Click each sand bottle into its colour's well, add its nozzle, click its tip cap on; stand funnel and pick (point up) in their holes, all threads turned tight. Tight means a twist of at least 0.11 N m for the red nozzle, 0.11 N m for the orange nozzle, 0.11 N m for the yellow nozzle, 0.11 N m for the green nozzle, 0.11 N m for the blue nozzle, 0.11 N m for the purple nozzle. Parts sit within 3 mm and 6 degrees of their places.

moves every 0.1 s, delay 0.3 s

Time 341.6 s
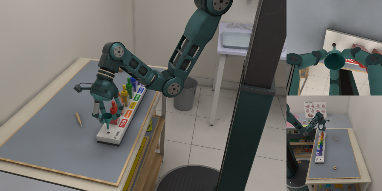C532 R467647444500600500551500586035t500475652i523513652m477513652e528627474

hold
R500501500
R500503499
R500504499
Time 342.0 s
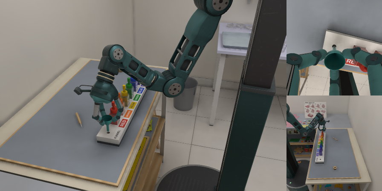C532 R467647444500600500551500586035t500475652i523513652m477513652e528627474

R500504499
R500506500
R500508500
R500506501
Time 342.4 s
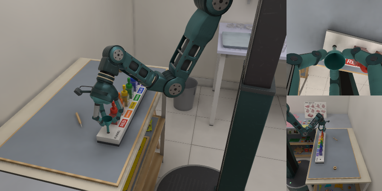C532 R467648444500600500551500586035t500475652i523513652m477513652e528628474

hold
hold
Ri485492493m517491492
R500501500
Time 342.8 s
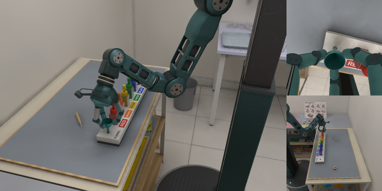C532 R467651444500600500551500586035t500475652i523513652m477513652e530628474

R500505500
R500509500
R500509500
R500508500
R500505500
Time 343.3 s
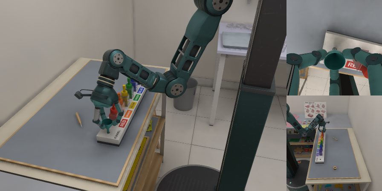C532 R466653444500600500551500586035t500475652i523513652m477513652e530628474

R500502500
hold
hold
R500499500t500506498i492496497m508496497
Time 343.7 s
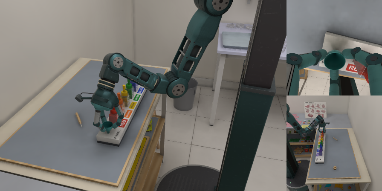C532 R466655444500600500551500586036t500475652i523514652m476514652e531629475

Rt500501500i499500500m501500500
R500499500t500499500i501500500m499500500
R500497500t500499500i501501500m499501500
R500486500t500498500i501501500m499501500
R500473500t500498500i502501500m498501500
R500466500t500494500i504502500m496502500
R500466500
R500465500500500499500
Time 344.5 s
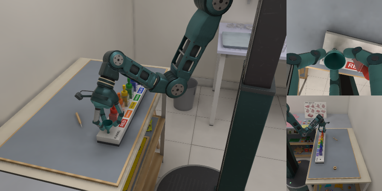C532 R466649444500600500551500586041t500472653i525515652m475515652e529628474

R500467500
R500480500
R500493500
hold
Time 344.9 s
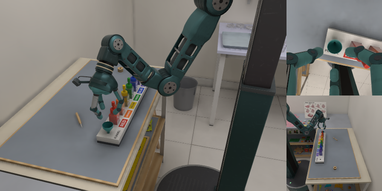C532 R467635444500600500551500586049t500467653i529516652m471517652e521624472

R500500500
hold
Rt500496501i503502501m497502501
Rt500483504i514508504m486508504
Rt500468504i530517504m470517504
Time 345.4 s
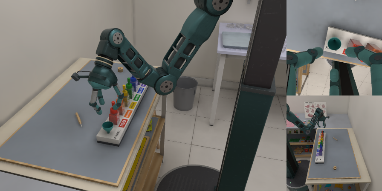C532 R467633444501600500551500586050t500467653i529517652m471517652e519623471

Rt500460500i538522500m462522500
Rt500466496i531518496m469518496
Rt500478495
Rt500490497
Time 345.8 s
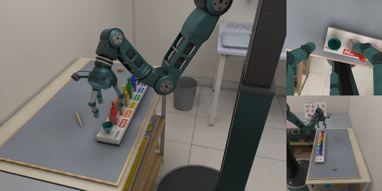C532 R466633444501600500551500586125t500430656i561535656m438536656e519623471

hold
Rt500500501
R497501501500499500500t500510501i497498500m503498500
R489505505501497500500t500514500i492495500m508495500
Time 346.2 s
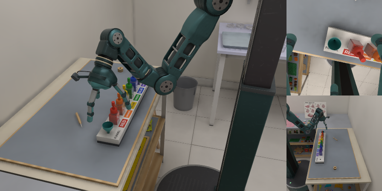C532 R466633444501600500551500586148t500415652i572542652m427542653e519623471

R477510511503493500500i490494500m510494500
R462518520504488499500t500507499i490494500m509495500
R452525528504484499500t500505500i490494500m509495500
R449529533502482499500t500505500i490494500m509495500
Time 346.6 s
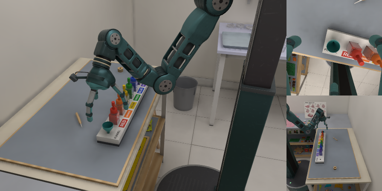C532 R460636447501600503545497589129t500428653i563537653m436537653e517622472

R451530536499482500500t500505500i490494500m509495500
R457530538497483501500t500506500i490494500m509495500
R465528535496485501500t500507500i490494500m509495500
R478524525496490501500t500508500i490494500m509495500
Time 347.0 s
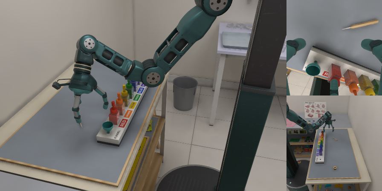C532 R442647459502600505525494597110t500434653i553531653m445531653e506614478

R489518513497495502500t500508500i490494498m510494500
R497510505t500508500i490494493m510494497
R500503501t500508500i490494488m510494492
Rt500509500i489494486m510494487
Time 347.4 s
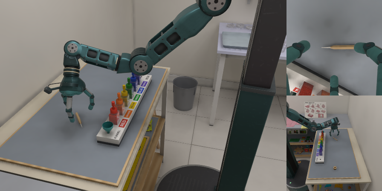C532 R432657470501600500509500600083t500444653i539523652m458524653e499608485

R500500500t500512494i490494490m510494486
Rt500512490i492495495m510494491
Rt500511487i498499499m508495496
R500499500t500512489i497498500m503498499
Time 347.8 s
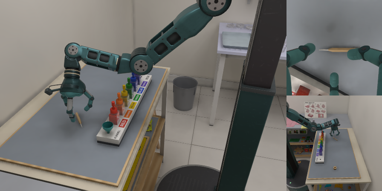C532 R432658470500600500509500600057t500455652i527516638m470517641e499608485

Rt500510494m503498500
Rt500507497
Rt500499503i498499499m502499499
Rt500496502i495497497m505497497
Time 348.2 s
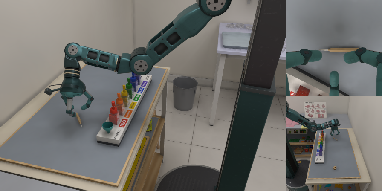C532 R432657470500600500510500600037t500472637i522513637m477513637e499608485

Rt500497499i501500500m500500499
Rt500504497i501501501m499501501
hold
hold
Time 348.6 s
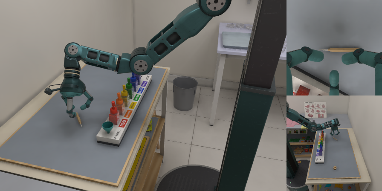C532 R432657470500600500510500600034t500469639i519511635m480511635e499608485

R500515500t500502500i499499500m501499500
R500531500500501500500t500501500
R501537500t500503499i495497498m504497498
R500531500t500501500i499500500m501500500
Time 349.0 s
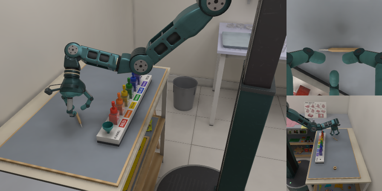C532 R431659470500600500510500600034t500474636i521512637m478512636e499608485

R500521500500500500500t500503499i497498498m503498498
R500513500t500501501i501500501m500500501
Rt500501499i498499499m502499499
R500502500t500504498i495497497m505497497
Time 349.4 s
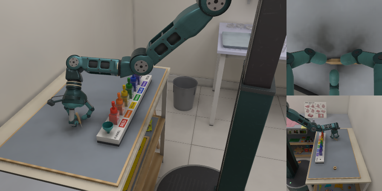C532 R432672470500600500510500599028t500476636i519511636m481511636e499608485

Rt500501500i501501501m499500501
Rt500500501
Rt500501502i500500503m500500503
Rt500507501i494497501m506496501
